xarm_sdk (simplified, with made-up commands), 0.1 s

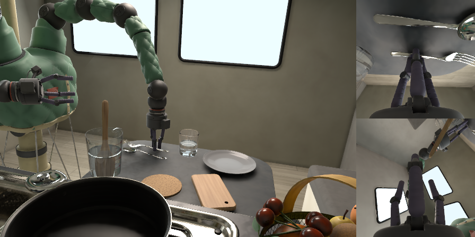R 360 -189 271, 87 50 0, -4 8 -100, 72. L 586 36 12, 0 0 -100, -86 -50 0, 16. Camera 897 -958 472, -21 93 -30, 97 23 5
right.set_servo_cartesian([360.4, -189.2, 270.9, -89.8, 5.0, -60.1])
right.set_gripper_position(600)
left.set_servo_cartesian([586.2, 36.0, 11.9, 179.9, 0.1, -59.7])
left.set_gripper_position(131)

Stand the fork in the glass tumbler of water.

right.set_servo_cartesian([360.3, -189.2, 271.0, -89.8, 5.0, -60.1])
left.set_servo_cartesian([586.5, 35.8, 16.8, 179.9, 0.0, -59.7])
left.set_gripper_position(0)
